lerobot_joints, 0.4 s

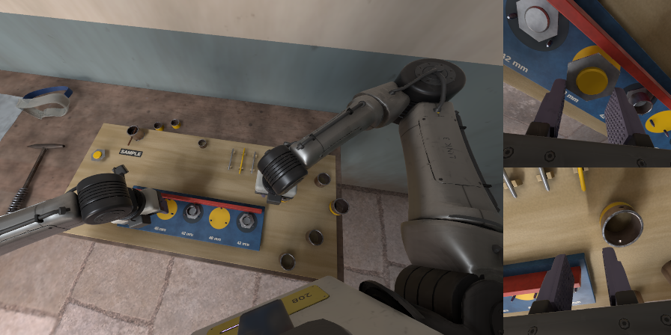R joints 88 36 -99 141 81 -85 133, 303 -112 97, -1 0 -100, -47 -88 1, 35. L joints 98 55 -111 135 82 -77 82, 361 219 88, 0 0 -100, 3 -100 0, 45. Torso joints 311. Base. Head -19 69. Camera 213 -18 585, 34 -12 -93, -33 -95 0
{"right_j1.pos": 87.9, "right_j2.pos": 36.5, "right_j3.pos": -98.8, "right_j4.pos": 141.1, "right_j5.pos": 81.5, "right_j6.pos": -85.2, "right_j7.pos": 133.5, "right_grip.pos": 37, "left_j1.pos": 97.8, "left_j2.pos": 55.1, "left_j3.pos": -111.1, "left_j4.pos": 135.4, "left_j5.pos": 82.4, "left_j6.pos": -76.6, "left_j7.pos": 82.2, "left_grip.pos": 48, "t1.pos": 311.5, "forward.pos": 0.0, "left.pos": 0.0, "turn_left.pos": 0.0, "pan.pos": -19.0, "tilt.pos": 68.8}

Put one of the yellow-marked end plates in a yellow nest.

{"right_j1.pos": 88.1, "right_j2.pos": 36.5, "right_j3.pos": -98.7, "right_j4.pos": 141.2, "right_j5.pos": 81.7, "right_j6.pos": -85.2, "right_j7.pos": 133.4, "right_grip.pos": 37, "left_j1.pos": 94.5, "left_j2.pos": 53.1, "left_j3.pos": -113.0, "left_j4.pos": 136.3, "left_j5.pos": 77.7, "left_j6.pos": -74.6, "left_j7.pos": 86.2, "left_grip.pos": 38, "t1.pos": 310.6, "forward.pos": -0.1, "left.pos": -0.1, "turn_left.pos": 0.0, "pan.pos": -19.0, "tilt.pos": 68.8}
